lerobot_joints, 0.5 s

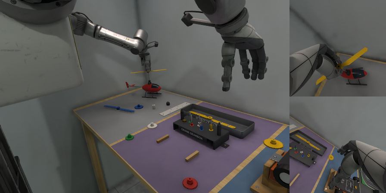R joints 57 72 -54 135 -129 82 -104, 483 -214 273, 0 0 -100, 100 0 0, 104, tips 9 -10 133, 25 112 135, 7 113 135, -11 113 131. L joints 57 72 -80 97 43 -71 108, 679 502 179, 0 0 -100, -60 -80 0, 15, tips 16 -36 134, 25 -67 135, 7 -66 135, -11 -46 60. Torso joints 814. Base. Camera 37 -474 424, 49 80 -34, 83 -55 -12
{"right_j1.pos": 57.1, "right_j2.pos": 71.9, "right_j3.pos": -54.4, "right_j4.pos": 135.3, "right_j5.pos": -128.9, "right_j6.pos": 82.1, "right_j7.pos": -103.7, "right_grip.pos": 100, "right_thumb_x.pos": 8.8, "right_thumb_y.pos": -10.0, "right_thumb_z.pos": 133.1, "right_index_x.pos": 24.9, "right_index_y.pos": 112.2, "right_index_z.pos": 134.9, "right_middle_x.pos": 6.5, "right_middle_y.pos": 112.7, "right_middle_z.pos": 135.3, "right_ring_x.pos": -11.4, "right_ring_y.pos": 113.1, "right_ring_z.pos": 131.3, "left_j1.pos": 57.4, "left_j2.pos": 71.7, "left_j3.pos": -80.1, "left_j4.pos": 96.6, "left_j5.pos": 43.1, "left_j6.pos": -70.6, "left_j7.pos": 107.5, "left_grip.pos": 14, "left_thumb_x.pos": 16.2, "left_thumb_y.pos": -36.1, "left_thumb_z.pos": 133.6, "left_index_x.pos": 25.4, "left_index_y.pos": -67.5, "left_index_z.pos": 135.4, "left_middle_x.pos": 6.7, "left_middle_y.pos": -66.3, "left_middle_z.pos": 135.2, "left_ring_x.pos": -10.9, "left_ring_y.pos": -46.3, "left_ring_z.pos": 60.3, "t1.pos": 813.8, "forward.pos": 0.0, "left.pos": 0.0, "turn_left.pos": 0.0}

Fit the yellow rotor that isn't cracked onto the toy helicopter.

{"right_j1.pos": 57.0, "right_j2.pos": 71.9, "right_j3.pos": -54.4, "right_j4.pos": 135.3, "right_j5.pos": -129.1, "right_j6.pos": 82.0, "right_j7.pos": -103.7, "right_grip.pos": 100, "right_thumb_x.pos": 8.8, "right_thumb_y.pos": -9.9, "right_thumb_z.pos": 133.1, "right_index_x.pos": 24.9, "right_index_y.pos": 112.2, "right_index_z.pos": 134.9, "right_middle_x.pos": 6.5, "right_middle_y.pos": 112.7, "right_middle_z.pos": 135.4, "right_ring_x.pos": -11.4, "right_ring_y.pos": 113.1, "right_ring_z.pos": 131.4, "left_j1.pos": 55.4, "left_j2.pos": 69.2, "left_j3.pos": -81.9, "left_j4.pos": 93.5, "left_j5.pos": 40.6, "left_j6.pos": -67.8, "left_j7.pos": 109.4, "left_grip.pos": 0, "left_thumb_x.pos": 16.3, "left_thumb_y.pos": -42.6, "left_thumb_z.pos": 131.5, "left_index_x.pos": 25.2, "left_index_y.pos": -63.5, "left_index_z.pos": 134.3, "left_middle_x.pos": 6.6, "left_middle_y.pos": -63.4, "left_middle_z.pos": 134.2, "left_ring_x.pos": -10.9, "left_ring_y.pos": -45.9, "left_ring_z.pos": 60.4, "t1.pos": 815.0, "forward.pos": 0.0, "left.pos": 0.2, "turn_left.pos": 0.0}
